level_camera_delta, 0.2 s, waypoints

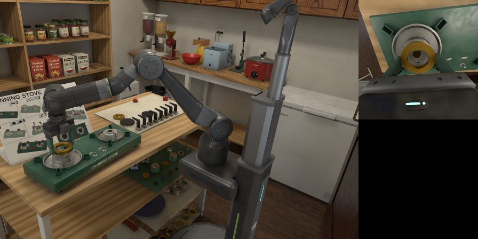R -442 604 978, 0 100 1, 54 -1 84, 81. Base. Camera 732, 3 42 91, 100 -7 0

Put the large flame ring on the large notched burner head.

R498506496499500500490 B500500500
